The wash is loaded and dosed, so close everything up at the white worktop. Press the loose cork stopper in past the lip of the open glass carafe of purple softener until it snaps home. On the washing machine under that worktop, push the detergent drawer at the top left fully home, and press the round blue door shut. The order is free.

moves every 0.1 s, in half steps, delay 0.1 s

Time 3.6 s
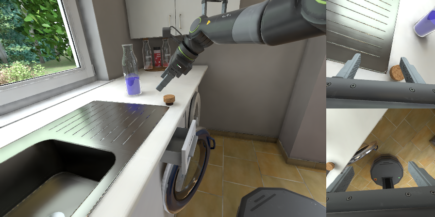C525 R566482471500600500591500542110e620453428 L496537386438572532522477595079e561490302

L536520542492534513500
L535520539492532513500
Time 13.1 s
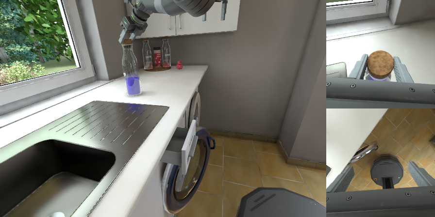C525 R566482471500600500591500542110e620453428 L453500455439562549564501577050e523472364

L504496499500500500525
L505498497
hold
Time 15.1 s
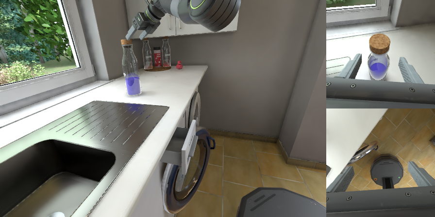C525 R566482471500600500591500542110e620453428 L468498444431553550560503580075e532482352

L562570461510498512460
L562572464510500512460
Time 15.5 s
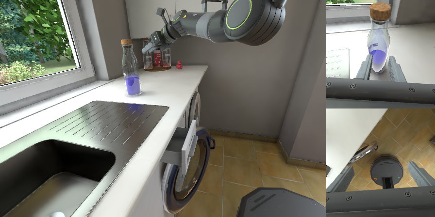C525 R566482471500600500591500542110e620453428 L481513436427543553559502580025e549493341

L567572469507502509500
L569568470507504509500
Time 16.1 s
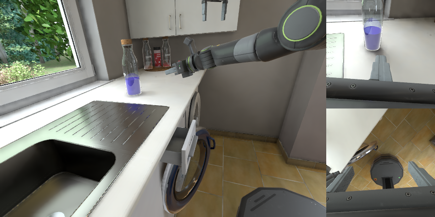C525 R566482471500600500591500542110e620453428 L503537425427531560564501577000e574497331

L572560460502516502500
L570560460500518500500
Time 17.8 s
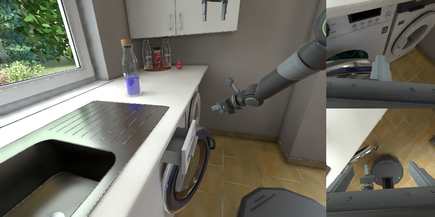C525 R566482471500600500591500542110e620453428 L556581418456554572583494555000e595496333

hold
L500500498
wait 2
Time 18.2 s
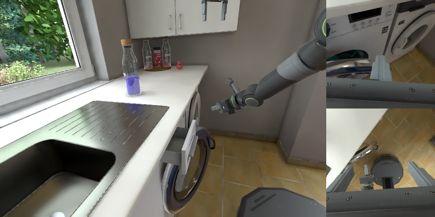C525 R566482471500600500591500542110e620453428 L556581418456554572583494555000e595496333

hold
R502500498 L502500498
R502508498e501506504 L502508498e497510504
R504520499e501520504 L502520500e498524502
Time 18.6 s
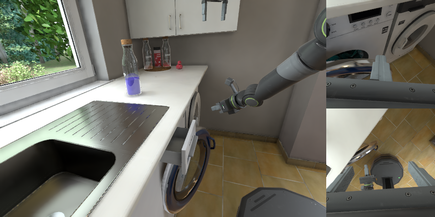C525 R566482471500600500591500542110e620453428 L556581418456554572583494555000e594496333

R504532499e501532504 L500532500e498536502
R502540498e501538504 L502540498e495542503
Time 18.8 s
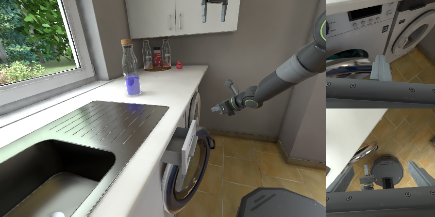C525 R566485471500600500591500542110e620455428 L556584418456554572583494555000e594498333

R502548498e502542502 L502550498e490544511
R502550498e502542502 L502550498e488544512
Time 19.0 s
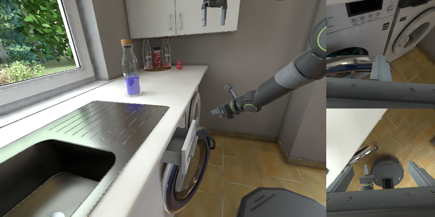C525 R566489471500600500591500542110e620460428 L556588418456554572583494555000e594503333

R504546499e502540502 L500542500e493542507
R505540497e502538502 L502538500e497540504
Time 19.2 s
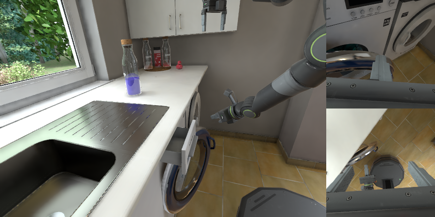C525 R566495471500600500591500542110e620465428 L556595418456554572583494555000e593508334

R503538496e499538504 L502538498e497540504
R502536498e499536504 L502538498e498540502
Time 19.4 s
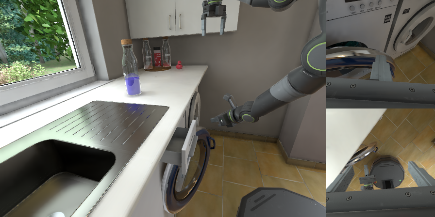C525 R566500471500600500591500542110e620470428 L556599418456554572583494555000e593512334

R502536498e499536506 L502538498e498542502
R504538499e501538504 L502540500e497542504
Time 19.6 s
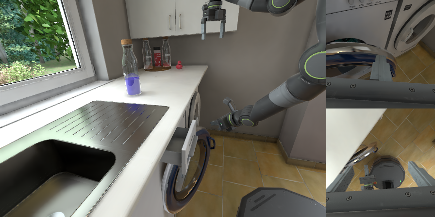C525 R566505471500600500591500542110e620474428 L556603418456554572583494555000e593517334

R504540499e501538504 L502540500e497542504
R502538498e501538504 L500538500e498542502
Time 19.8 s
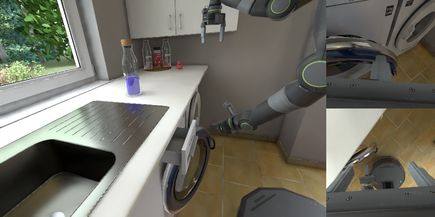C525 R566509471500600500591500542110e620478428 L556608418456554572583494555000e593521334

R502540498e499538504 L500538498e498542502
R502540498e501538504 L502540498e498542502
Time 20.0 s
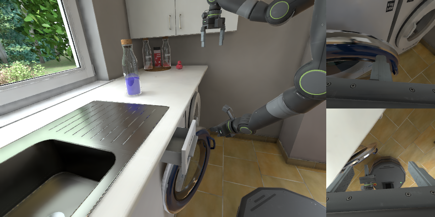C525 R566514471500600500591500542110e620483428 L556613418456554572583494555000e593526334

R502540498e501538504 L502540498e498542502
R504538499e501538504 L502538500e498542502
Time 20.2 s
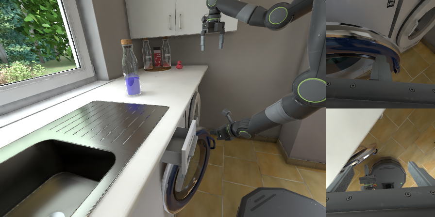C525 R566518471500600500591500542110e620488428 L556617418456554572583494555000e593530334

R504536499e501538504 L502536500e500540500
R502530498e499534506 L502530498e505540495
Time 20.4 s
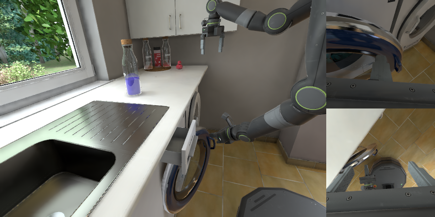C525 R566523471500600500591500542110e620492428 L556622418456554572583494555000e593535334

R502518498e499522506 L500518498e505530493
L500506498
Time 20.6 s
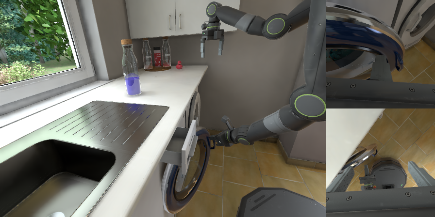C525 R566527471500600500591500542110e620497428 L556625418456554572583494555000e594539333

hold
hold
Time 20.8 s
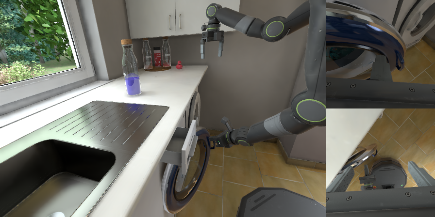C525 R566527471500600500591500542110e620498428 L556626418456554572583494555000e595541332

hold
L495500509
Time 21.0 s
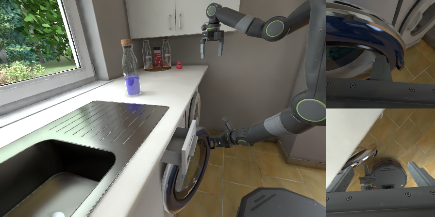C525 R566527471500600500591500542110e620498428 L556626418456554572583494555000e594541333

L485498518500500502500
L478498527500498502500
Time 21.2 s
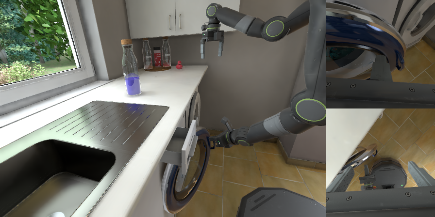C525 R566527471500600500591500542110e620498428 L555626418456554572583494555000e594541333

L471498532500496502500
L465500535498496502500
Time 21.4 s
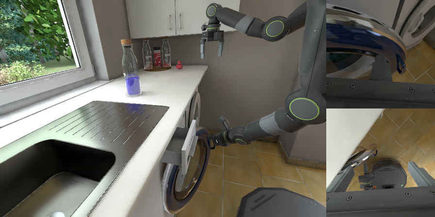C525 R566527471500600500591500542110e620498428 L553626421455554571583495556000e592541336

L456500538498494500500
L448498541498490500500
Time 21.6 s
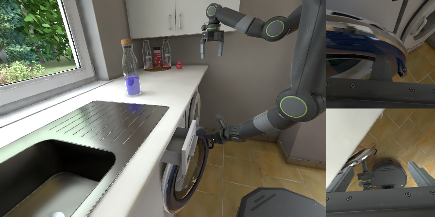C525 R566527471500600500591500542110e620498428 L549626425454554570582496557000e588542340

L441498542498488500500
L440496540496488497500
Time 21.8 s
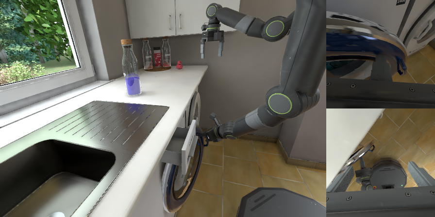C525 R566527471500600500591500542110e620498428 L543626430452555568580496560000e584541346

L443496534494488497500
L456496526496490497500
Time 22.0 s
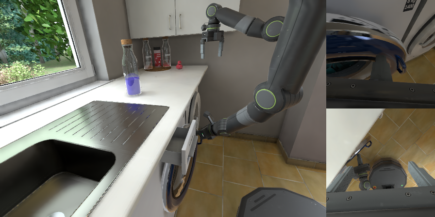C525 R566527471500600500591500542110e620498428 L536626434449556565577496564000e578541352

L469498516496494497500
L474498510496494497500
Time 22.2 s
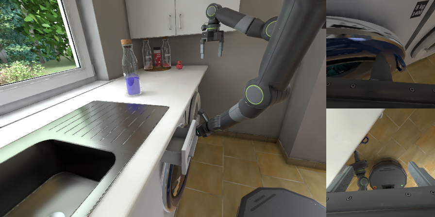C525 R566527471500600500591500542110e620498428 L531626438447558562574496567000e574539357

L470498512496494499500
L466498513496494499500
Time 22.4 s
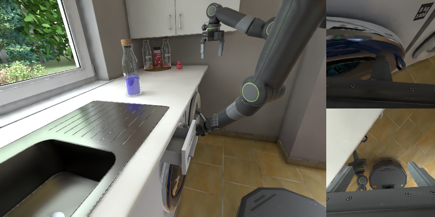C525 R566527470500600500591500542110e620498428 L529626438447559560573496568000e573539359

L462496515496496499500
L462496515
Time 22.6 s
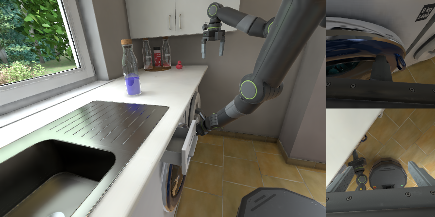C525 R567527470500600500591500542110e620498428 L529626439446561558572497570000e572538362

hold
hold
